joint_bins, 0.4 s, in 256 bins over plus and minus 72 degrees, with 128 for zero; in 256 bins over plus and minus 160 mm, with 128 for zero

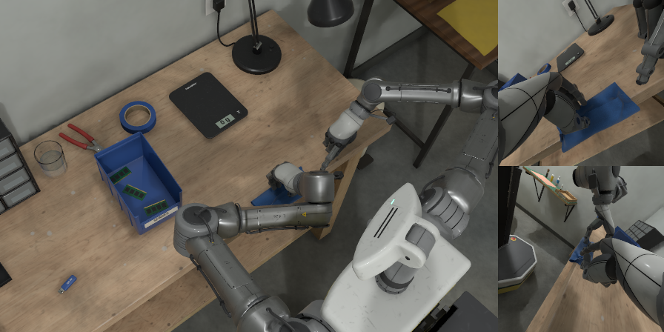R joints 28 91 -43 116 132 -54 -76, 449 -365 51, 1 18 -98, 3 98 18, 0, tips 27 86 102, 31 119 131, 5 43 71, -10 41 64. L joints 77 8 -92 113 34 -99 118, 470 -180 41, 5 -1 -100, -100 8 -5, 25, tips 15 -30 134, 25 -71 136, 7 -71 135, -11 -72 131. Torso joints 752. Base. Camera -20 543 1586, 34 -38 -86, -68 -73 5

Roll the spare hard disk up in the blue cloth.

128 128 128 128 128 128 128 0 128 128 128 128 128 128 128 128 128 128 128 128 128 127 126 128 125 127 130 142 126 140 128 128 117 128 128 117 128 128 117 128 128 128 128 128
